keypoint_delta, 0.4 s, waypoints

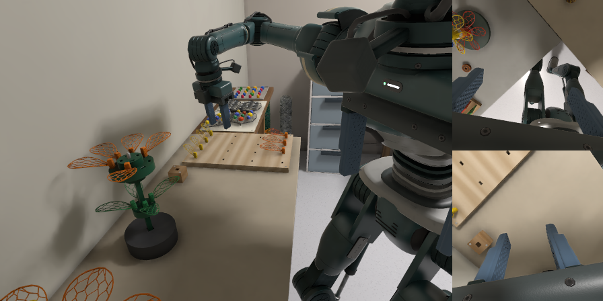R -46 308 773, 10 99 10, 72 0 -70, 47. L 141 174 220, 0 100 0, -29 0 96, 110. Base. Camera 518, -4 46 89, 100 9 0

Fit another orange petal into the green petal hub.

R569559590522500503473501470 L500500500500500500500500500 B500500500
